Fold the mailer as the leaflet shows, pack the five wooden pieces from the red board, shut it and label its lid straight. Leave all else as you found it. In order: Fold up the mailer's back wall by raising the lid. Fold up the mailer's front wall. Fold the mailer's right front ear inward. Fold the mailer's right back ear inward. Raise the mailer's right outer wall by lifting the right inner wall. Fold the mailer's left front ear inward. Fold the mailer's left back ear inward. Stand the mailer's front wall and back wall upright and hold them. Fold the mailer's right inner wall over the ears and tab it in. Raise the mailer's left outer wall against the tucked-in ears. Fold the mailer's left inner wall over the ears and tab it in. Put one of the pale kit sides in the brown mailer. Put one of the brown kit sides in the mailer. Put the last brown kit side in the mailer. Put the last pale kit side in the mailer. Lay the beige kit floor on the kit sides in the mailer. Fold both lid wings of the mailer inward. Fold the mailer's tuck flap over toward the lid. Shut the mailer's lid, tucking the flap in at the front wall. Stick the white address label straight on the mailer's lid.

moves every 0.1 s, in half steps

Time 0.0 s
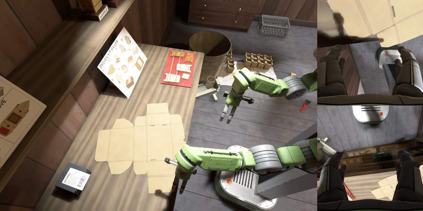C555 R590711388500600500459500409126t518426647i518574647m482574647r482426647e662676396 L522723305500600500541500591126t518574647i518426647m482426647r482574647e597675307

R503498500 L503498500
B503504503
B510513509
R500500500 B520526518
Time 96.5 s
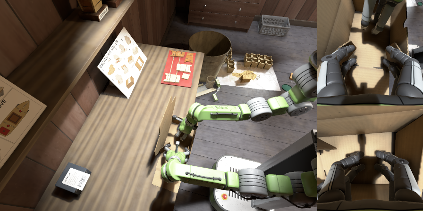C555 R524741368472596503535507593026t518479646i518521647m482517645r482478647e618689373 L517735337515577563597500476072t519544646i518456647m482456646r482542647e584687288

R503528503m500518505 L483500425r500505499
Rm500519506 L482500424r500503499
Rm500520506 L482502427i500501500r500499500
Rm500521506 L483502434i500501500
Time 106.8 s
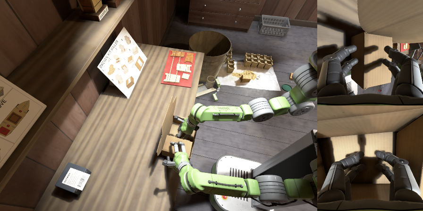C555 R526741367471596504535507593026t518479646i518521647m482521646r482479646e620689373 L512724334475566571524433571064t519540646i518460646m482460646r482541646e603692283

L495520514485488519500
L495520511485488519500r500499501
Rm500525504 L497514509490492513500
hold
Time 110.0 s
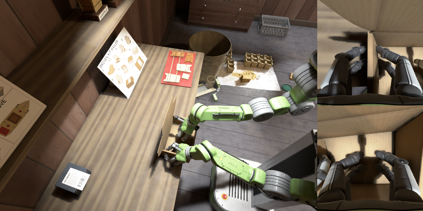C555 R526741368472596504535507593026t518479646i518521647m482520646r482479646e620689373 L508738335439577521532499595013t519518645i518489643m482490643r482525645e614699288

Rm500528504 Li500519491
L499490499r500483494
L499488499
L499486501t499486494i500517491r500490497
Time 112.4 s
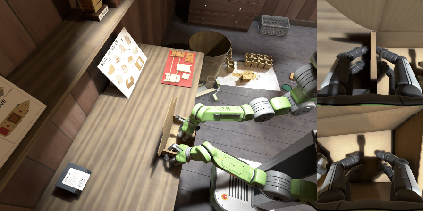C555 R528741368472596505535506593028t518478646i518522647m482528648r482477646e620689373 L507739334437575521532500595004t519514643i518494641m482494641r482514642e614700287

R503472503m500513503r500498500 L503496500m500510496r500493497
R504434504m500510502 L501492501t500491497i500510496r500494498
R510404504m500494498e501472501 L504494501m500509497
R524400509m500486497e501486504 Lt500496499i500503499m500501500r500501500e500496500
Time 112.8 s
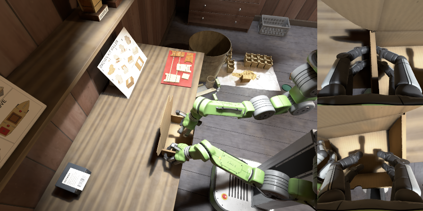C555 R528727369472596503535507593032t518476646i518524647m482535650r482476647e621685373 L506738335439577520531500595005t519514644i518493642m482495641r482516643e614699288

R533406523501498501500m500486496e506492508 Lr500500499
R539424546503496500500 Lr500499499
R540442566504496499500 L500500506t500491498i500508498m500506499r500493499
R534466583504496499500 L494500530r500494499
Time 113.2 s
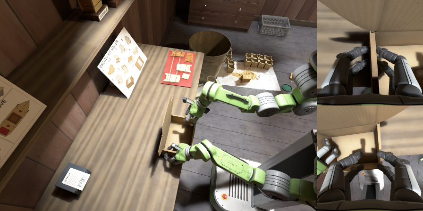C555 R536712379471596505533505594032t518476646i518524647m482524646r482476647e625683376 L507738336439577520531500595005t519514645i518492643m482494643r482516643e614699288

R529484594504496499500 L490500557i500509497m500507498r500494499
R527494598506496500500 L487500571i500510496m500508497
R525498599 L486500572500498500500
R525496596504496501500 L487498571m500507497
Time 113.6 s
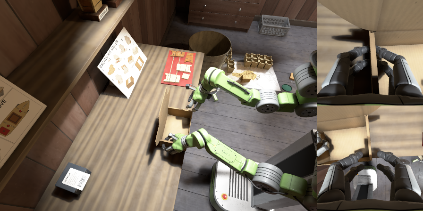C555 R541710400471595506530503595032t518476646i518524647m482524646r482476647e628683381 L503738350439577519530500595005t519513646i518493643m482495643r482516644e607698294

R526496597504496501500 L489498570
R526496597506496500500 L487500568
R523496589 L486498570501498501500
R514498555503498500500 L486498570
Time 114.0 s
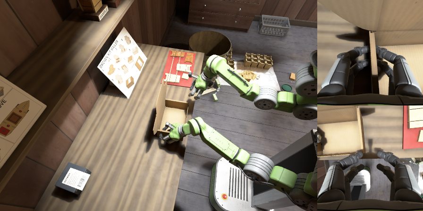C555 R546710420471595508528501596032t518476646i518524647m482524646r482476647e629682386 L500738366438577519529500596005t519513646i518493643m482495643r482516644e599695303

L489498570
L487498568t499491496i500510495m500508496r500493497
L487498568500498500500i500509496m500507497r500494498
R503498497 L487498568t500490496i500511495m500509496r500492497
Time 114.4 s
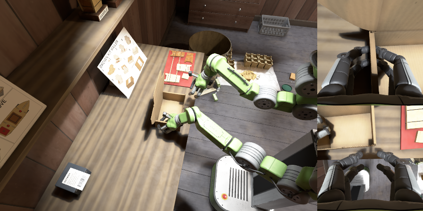C555 R546710421470595508527500596032t518476646i518524647m482524646r482476647e629683387 L497738381438577518528501596005t518513646i518493643m482495643r482516644e592690314

L489498564t500488495i500514493m500511494r500490496
L492496540t500487494i500516492m500513493r500488495
L499496513
Lt500490495i500512494m500509495r500492497
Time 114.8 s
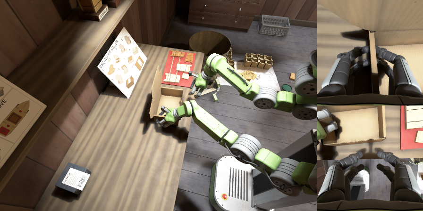C555 R546710421470595508527500596032t518476646i518524647m482524646r482476647e629683387 L496738389438577518528501596004t519513645i518493643m482495643r482516644e588686321

Lt500492497i500509496m500506497r500495499
hold
R501500499 Lr500495498
L501500496r500494498
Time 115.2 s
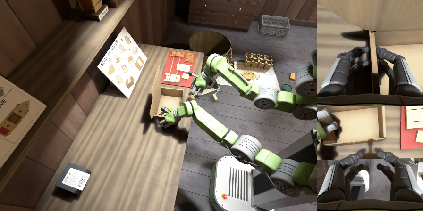C555 R547710421470595508527500596032t518476646i518524647m482524646r482476647e629683387 L496738388438577518528500596005t519513646i518493643m482495643r482517644e588686321

L501500493
hold
hold
hold
L503502497
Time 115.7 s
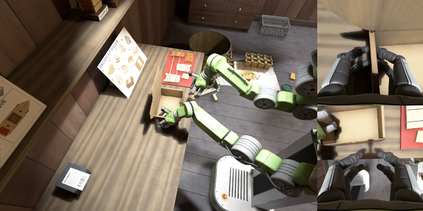C555 R547710421470595508527500596032t518476646i518524647m482524646r482476647e629683387 L496738388438577518528500596005t519513646i518493643m482495643r482517644e588687321

L501504499t500493497i500507497m500505497r500496498
Lt500498499i500502499m500502499r500499499
Lt500501500i500499500m500499500r500501500
Lt500502500i500499500m500499500r500501500
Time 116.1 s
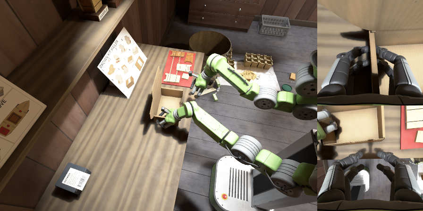C555 R547710421470595508527500596032t518476646i518524647m482524646r482476647e629683387 L496739388438576518528500596007t519515646i518491644m482494643r482518644e588687321

Lt500502500i500498500m500498500r500502500
Lt500502500i500498500m500498500r500503500
Lt500506500i500492501m500492501r500507501
L503498497t500508501i500488502m500486503r500510502
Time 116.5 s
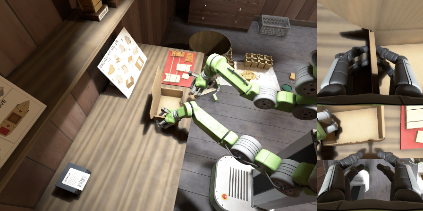C555 R546710421470595508527500596032t518476646i518524647m482524646r482476647e629683387 L496739388438577518528500596017t519519646i518487644m482489644r482522644e588687321

Li500488502m500486503r500507502
Li500491502m500489502
Lt500502500m500494501r500499501
Lr500498501
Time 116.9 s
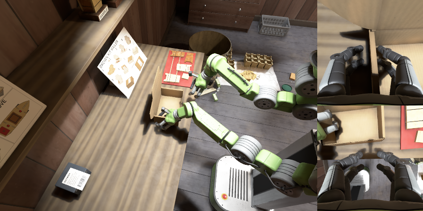C555 R547710421470595508527500596032t518476646i518524647m482524646r482476647e629683387 L496739388438577518528500596032t519524647i518476646m482476646r482527646e588687321

L503492497
L517458494i500499500m500499500r500498500
L532420489501500499500r500499500
L548398488500500494500
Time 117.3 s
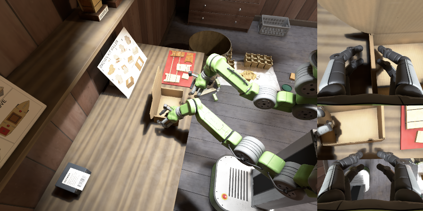C555 R546710421470595508527500596032t518476646i518524647m482524646r482476647e629683387 L500728386439577518528500596034t519525647i518475646m482475646r482525647e591686319

L555396483497498489500
L553408459496498487500
L545426433497500486500
L531456402495500485500
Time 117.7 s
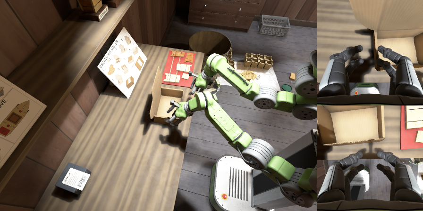C555 R547710421470595508527500596032t518476646i518524647m482524646r482476647e629683387 L511711376446582517528499596034t519525647i518475646m482475646r482525647e596681314

L517480384494500486500
Re499498501 L512494375494498486500e512518445
Re500496500 L509496375495498485500e506528450
Re500496500 L509498375495500485500e505526455
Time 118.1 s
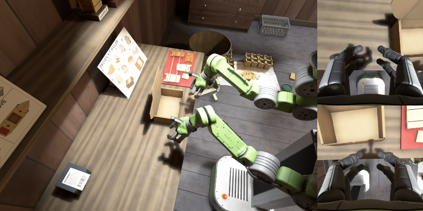C555 R546710421470595508527500596032t518476646i518524647m482524646r482476647e629682387 L513709351454588514528499596034t519525647i518475646m482475646r482525647e599684302

L509498375494500486500e506516456
Re499500501 L510500377494498486500e502518460
L510500377494498486500e502512463
L509500375494500486500e499506463
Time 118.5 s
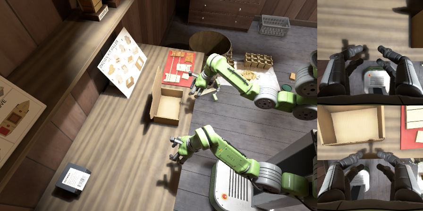C555 R547710421470595508527500596032t518476646i518524647m482524646r482476647e629682387 L515710325463592511528500596034t519525647i518475646m482475646r482525647e601688293

L509498384496500487500e498502468
L507498426497498492500e497498480
L502500472e496496493
L501500496499500499500e496498499
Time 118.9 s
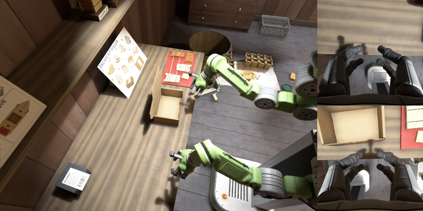C555 R546710420470595508527500596032t518476646i518524647m482524646r482476647e629682387 L515710312467594510527499596034t519525647i518475646m482475646r482525647e601688288

Le497500500
hold
hold
hold
B500498500
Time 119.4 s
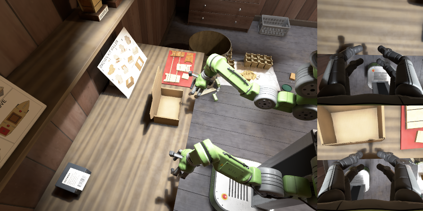C555 R547710421470595508527500596032t518476646i518524647m482524646r482476647e629682387 L516710312467594510527500596034t519525647i518475646m482475646r482525647e601688288

B500494500
B501488500
B501482500
B502476500
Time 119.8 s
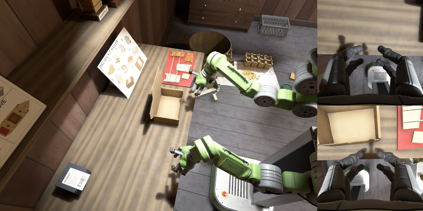C555 R548710426471595508527500596032t518476646i518524647m482524646r482476647e630682391 L517710317467594510527499596034t519525647i518475646m482475646r482525647e602688293

B502470500
B503464500
B503458500
B504453500
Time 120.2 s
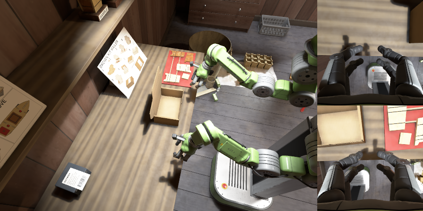C555 R551710442470595508527500596032t518476646i518524647m482524646r482476647e633682406 L520710333467594510527499596034t519525647i518475646m482475646r482525647e605688307

B504449499
B504446499
B505442500
B505438500
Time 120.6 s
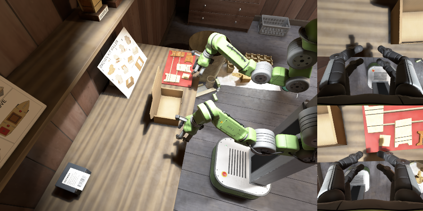C555 R556710466470595508527500596032t518476646i518524647m482524646r482476647e638682429 L525710357467594510528500596034t519525647i518475646m482475646r482525647e609688330

B505435500
B505434500
B506432500
B506431500
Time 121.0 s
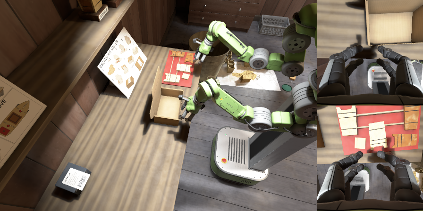C555 R561710494470595508527500596032t518476646i518524647m482524646r482476647e643682457 L530710386467594510528500596034t519525647i518475646m482475646r482525647e615688358

B505431500
B505431500
B505432499
B505433499
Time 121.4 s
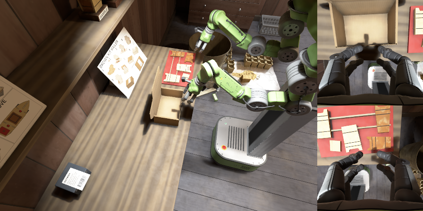C555 R567710524470595508527500596032t518476646i518524647m482524646r482476647e649682486 L536710415467594510528500596034t519525647i518475646m482475646r482525647e621688388

B505435500
B505437500
B505440500
B505444500
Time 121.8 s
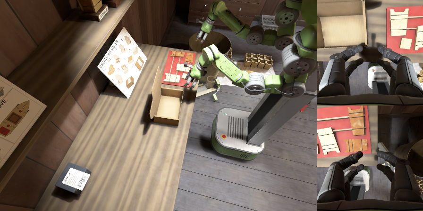C555 R573710550470595508527500596032t518476646i518524647m482524646r482476647e655682513 L541710442467594510528500596034t519525647i518475646m482475646r482525647e626688414

B504448500
B504453500
B503457500
B503462500
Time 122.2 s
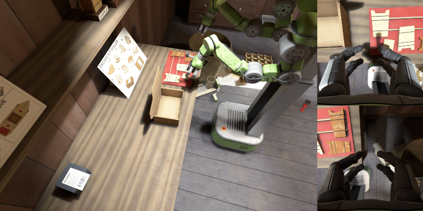C555 R577710570470595508527500596032t518476646i518524647m482524646r482476647e659682534 L545710461467594510528500596034t519525647i518475646m482475646r482525647e630688435

B502468500
B502474500
B502480500
B502486500
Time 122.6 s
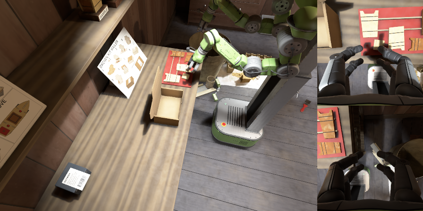C555 R579710580470595508527500596032t518476646i518524647m482524646r482476647e661682545 L548710472467594509528500596034t519525647i518475646m482475646r482525647e633688446

B501493500
hold
hold
R501496490501500504500 L476504502501498504500t500502500i500497500m500497500r500502500
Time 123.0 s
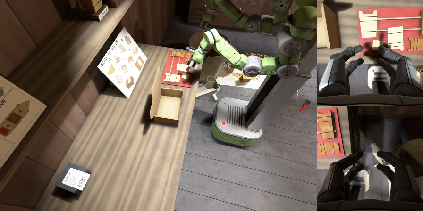C555 R579710580470595508527500596032t518476646i518524647m482524646r482476647e661682547 L547710472467594510527500596034t519525647i518475646m482475646r482525647e633688448

R503498489503500508500 L449508512503496508500t500508500i500492500m500492500r500508500
L438514515502496510500t500513500i500487500m500487500r500513500
R501500499 L438518513502496510500t500517500i500483500m500483500r500517500
L439524508502496513500t500518500i500482500m500482500r500518500
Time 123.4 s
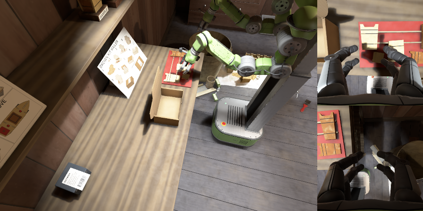C555 R579710579467594509527500596032t518476646i518524647m482524646r482476647e663684546 L534714475461592510525500597064t519541647i518460647m482461647r482539647e625690450

L441528507502496513500t500515500i500484500m500484500r500516500
L444530507503496511500
L445530505503496511500
L443532504503496511500
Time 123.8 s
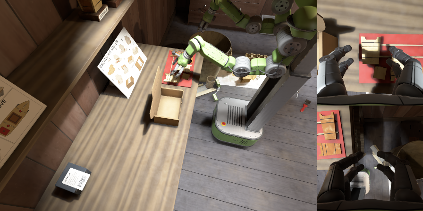C555 R579710579467594509527500596032t518476646i518524647m482524646r482476647e664684546 L521720477455589510522500598089t519552647i518448647m482448647r482552647e620692452

L448528505503498511500
L466518504
hold
hold
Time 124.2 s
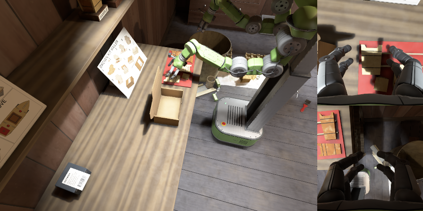C555 R579710579467594509527500596032t518476646i518524647m482524646r482476647e664684546 L515724478452587511521499598089t519553647i518448647m482448647r482552647e616693452

hold
hold
hold
L501498501
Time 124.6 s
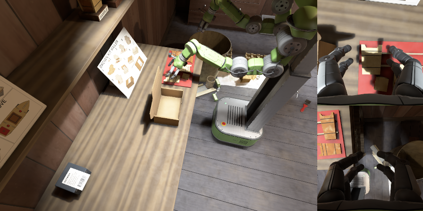C555 R579710579467594509527500596032t518476646i518524647m482524646r482476647e664684546 L515724478451587511521499598089t519553647i518448647m482448647r482552647e616693452

hold
hold
hold
Re501492499 L506526503500498500500e510498498
Re501490499 L507552504500496500500e514510500
